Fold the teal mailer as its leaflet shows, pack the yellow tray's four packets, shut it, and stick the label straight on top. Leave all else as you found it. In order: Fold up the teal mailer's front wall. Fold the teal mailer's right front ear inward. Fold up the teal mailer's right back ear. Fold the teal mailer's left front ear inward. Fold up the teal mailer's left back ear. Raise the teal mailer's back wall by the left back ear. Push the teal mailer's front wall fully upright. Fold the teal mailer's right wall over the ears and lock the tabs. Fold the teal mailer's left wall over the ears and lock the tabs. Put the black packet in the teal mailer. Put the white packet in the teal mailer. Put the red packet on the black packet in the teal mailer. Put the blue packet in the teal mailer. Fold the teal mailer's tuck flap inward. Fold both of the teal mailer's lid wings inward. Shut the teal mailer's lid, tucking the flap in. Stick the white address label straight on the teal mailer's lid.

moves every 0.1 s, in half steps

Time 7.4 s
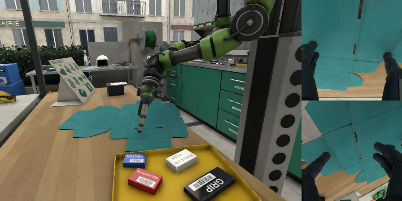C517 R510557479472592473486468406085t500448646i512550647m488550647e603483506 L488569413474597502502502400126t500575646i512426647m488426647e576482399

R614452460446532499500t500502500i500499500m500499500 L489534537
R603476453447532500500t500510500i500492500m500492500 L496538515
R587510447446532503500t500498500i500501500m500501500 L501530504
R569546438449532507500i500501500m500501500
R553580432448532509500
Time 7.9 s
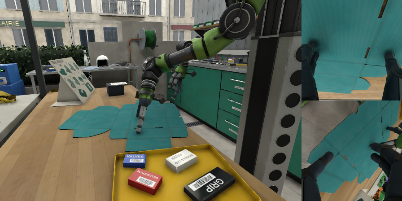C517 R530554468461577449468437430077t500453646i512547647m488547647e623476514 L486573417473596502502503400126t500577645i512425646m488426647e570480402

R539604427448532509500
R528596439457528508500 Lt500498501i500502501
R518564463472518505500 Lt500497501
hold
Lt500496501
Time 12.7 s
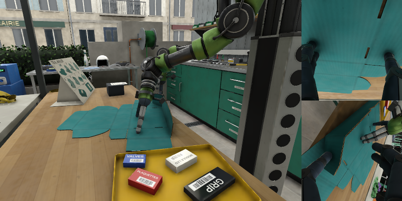C517 R505556475477561425482421441079t500451646i512547647m488547647e597484500 L486573418473596501503502400126t500576646i512425646m488426647e570480402

R476506412501466502500
R502508411500460500500
R522508416500454500500 Lt500487504i500517505
R540508431500452500500t500501500
R550508446500452500500t500501499 Li500518505
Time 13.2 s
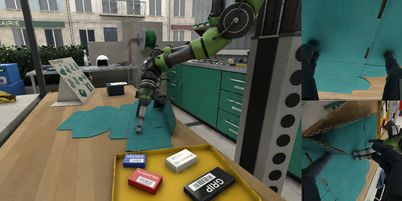C517 R505557458498562422499422438079t500451646i512547647m488547647e588484501 L486573418474596501503502400126t500576645i512424646m488426647e570480402

R551508462500454500500
R545506474499460498500 Li500519505
R527504486499478498500
R504502499499496498500 Lt500487505
R479498512500518500500 Li500520506
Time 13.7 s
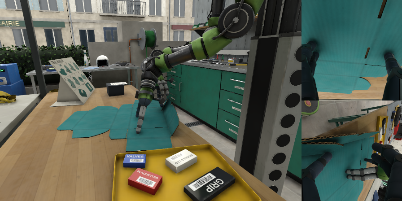C517 R513559453516562423513421440079t500452645i512547647m488547647e587484500 L486573418474596501503502400126t500576645i512424646m488426647e570480402

R460496523500534500500t500500501 Lt500486505
R452492536500546500500
R453492547500550500500 Li500521507
R464488567500550500500
R472488583500550500500
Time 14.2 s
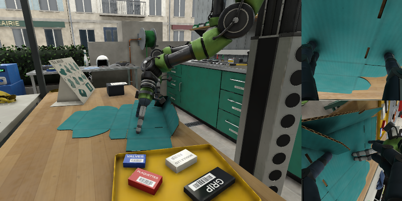C517 R504557461494562421495421439079t500452646i512547647m488547647e589484501 L486573418474596501503502400126t500576645i512425646m488426647e570480402

R467488593498544501500 Lt500486505i500522506
R454492595495538503500
R424496587492532503500 Lt500485505i500522506
R400500577491526504500 Li500522506
R383502569489524505500 Li500522506
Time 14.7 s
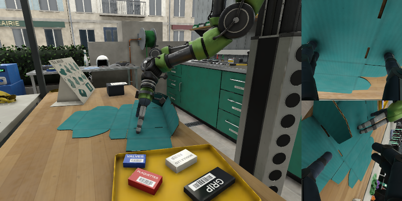C517 R493556479472558424480419445079t500452646i512547647m488547647e586484501 L486573418473596501503502400126t500576645i512425646m488426647e570480402

R375504565489522505500
R379506560489522505500 Li500523506
R389512550491520504500
R416524529492516503500
R441536507
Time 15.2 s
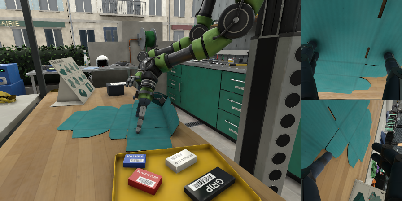C517 R469558491460551424476414455079t500452646i512547647m488547647e565481506 L486573418474596502503502400126t500575645i512425646m488426647e570480402

R468532496498506501500 Lt500485505i500523506
hold
hold
hold
Li500524506
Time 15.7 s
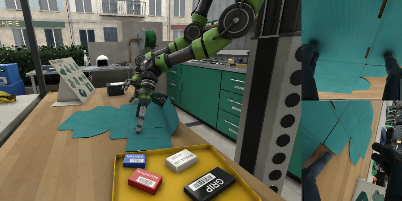C517 R465562490457550425475413457079t500452646i512547647m488547647e559479507 L486573418474596502503502400126t500575645i512425646m488426647e570480402

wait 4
Lt500484505
hold
hold
R494508495500498500500 Li500525506
R486514490500496500500
R485512486
R492506481 Lt500485505
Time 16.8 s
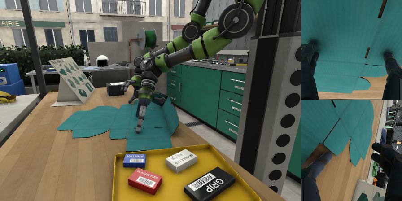C517 R463563489458550424476413456079t500452646i512547647m488547647e555478508 L486573418474596501503502400126t500575645i512426646m488426647e570480402

R498502477
R501498477
R502482482
R502468482500498500500t500501500 Lt500486505i500525506
R502456479t500503500
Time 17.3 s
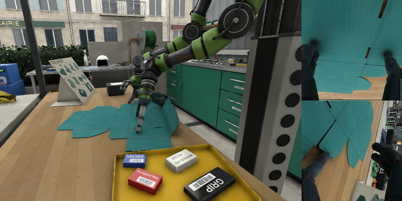C517 R462561487458550424477414455083t500448645i512547647m488547647e557479506 L486573418474596502503503400126t500575645i512426647m488426647e570480402

R505450475t500505500
R504450468 Li500524506
R505454465t500507501
R504464468t500507501
R503474476t500506501
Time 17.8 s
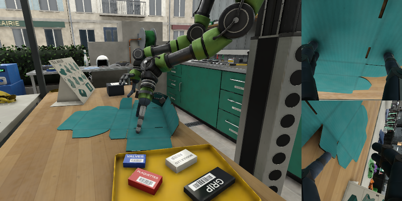C517 R463551483459552425477414454079t500451645i512547647m488547647e562481504 L486573418474596502503503400126t500575646i512427647m488426647e570480402

R501494502t500504501
R498512528 Lt500486505
R497534538
R497550534t500497500 Li500523507
R500562524
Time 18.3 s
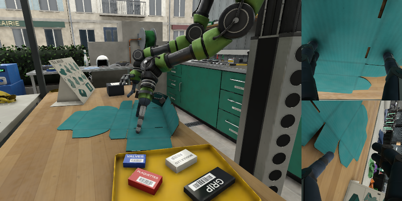C517 R463555486459550424477413456076t500455646i512547647m488547647e560480506 L486573418474596501503502400126t500574646i512426647m488426647e570480402

R499562513
R496544488505496497500 Lt500488504i500523506
R491520462509492496500t500499500
R492496442511486495500
R494478436511482495500
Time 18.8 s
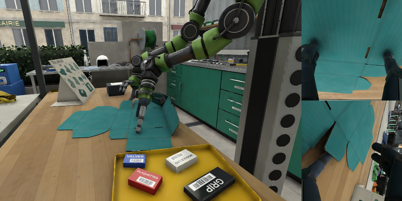C517 R462562484463553424477415452078t500452646i512547647m488547647e554478506 L486573418474596502503503400126t500574646i512427647m488426647e570480402

R498460433508476497500 Lt500488504
R502448433504472499500 Lt500489504i500522505
R506448425502468499500
R508460417500468500500t500500499
R509482408504468499500t500501499
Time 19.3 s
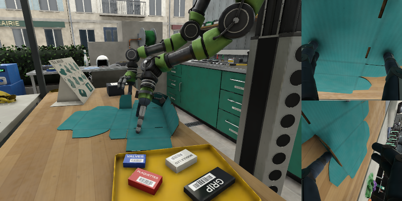C517 R462554469479556420486417445080t500450646i512547647m488547647e552477502 L486573418474596502503503400126t500575646i512427647m488426647e570480402

R508504407509468499500 Lt500489504i500521505
R508522414518470497500
R505536423525474497500t500502500
R505544438529478497500
R505544451528480498500 Li500520505
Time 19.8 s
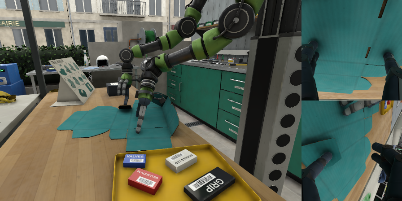C517 R464558453496566425497425434079t500451645i512547647m488547647e544473494 L486573418474596502503503400126t500575646i512427647m488426647e570480402

R504532468520486498500
R503518483t500501501
Rt500500501 Lt500490503
R501502497501500502500
hold
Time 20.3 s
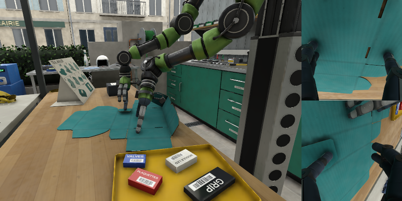C517 R465562449501573431500431427078t500452646i512547647m488547647e539470490 L486573418474596502503503400126t500574646i512427647m488426647e570480402

Li500520505
hold
R497488509493506500500t500499500 Lt500489501i500514501m500509500
R495468528481512501500 Lt500487500i500514500m500512500
R498454550473518504500 L508512494m500511500
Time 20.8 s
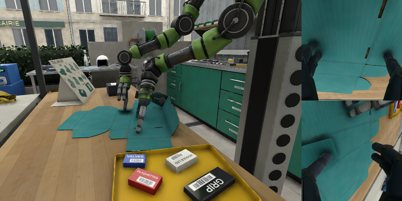C517 R464561450498570429499429430078t500452646i512547647m488547647e541471492 L486573418474596501503502400126t500574644i512425644m488434647e570480402

R511450568475520510500 L508498494t500483502i500518503m500511500
R532458570489518515500 L512476492504500499500t500481503i500521504m500511500
R552474561506514513500t500499499 L519452485512498499500t500483502i500519503m500511500
R572492533518514509500 L529428472520494498500t500486501i500515501m500511500
R587508496523518508500 L542416456532490497500t500488500i500512500m500511500
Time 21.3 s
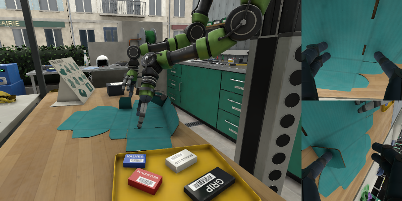C517 R470554463485566426496425434079t500451645i512547647m488547647e561480498 L488567416475597506504507400086t500552646i512448647m488451647e576482398

R590518462518522505500 L553416446541488496500t500488500i500512500m500511500
R576522438507526500500 L559420442547488497500t500489500i500512500m500511500
R561522426501528494500t500501501 L569426445547486497500t500488500i500512500m500512500
R547524421496530491500 L577440449547484497500t500495500i500511500m500505500
R545524420494530487500 L588454456545482495500t500495500i500505500m500505500
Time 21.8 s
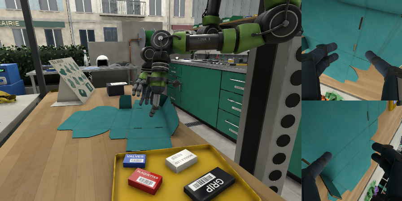C517 R484558452473571435483430430079t500451646i512547647m488547647e577483498 L500552405475591533514537408052t500535646i512465647m488466647e596484390

R541526423493528486500 L600470462545480495500t500499500i500501500m500501500
R536526436493524490500 L610482465544480496500t500490498i500505499m500508498
R525530456495516493500 L616490468545478498500t500497500i500502500m500502500
R515534475 L607502475543480499500t500494499i500506499m500506499
R505536489 L582518489542480500500t500502501i500500501m500498501
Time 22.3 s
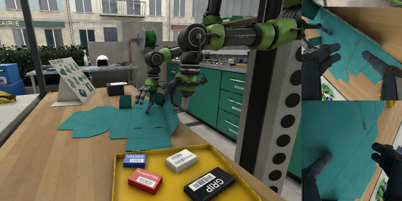C517 R490564440467571437468429437079t500452646i512547647m488547647e578484496 L522547398471577556527563427041t500529645i512470646m488471646e617482394

R503530498 L542538508537484504500m500498500
R503522501499500498500t500498500 L497562527531488506500
Rt500494500 L457562530522494507500
Rt500491500 L429540517512502504500t500501500
Rt500488500 L416512512503510501500
